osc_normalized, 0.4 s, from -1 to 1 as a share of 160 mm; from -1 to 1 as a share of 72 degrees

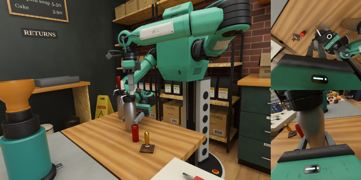R 595 181 54, 87 42 -26, 43 -90 -1, 60. L 589 207 214, 0 -1 -100, -61 -79 1, 17. Base. Camera 908 788 323, -49 -85 -18, -86 51 -6

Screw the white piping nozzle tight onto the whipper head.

[0.000, 0.000, 0.000, 0.000, 0.000, 0.000, 0.12, 0.001, 0.003, 0.002, 0.005, 0.000, -0.005, 0.47, 0.000, 0.000, 0.000]
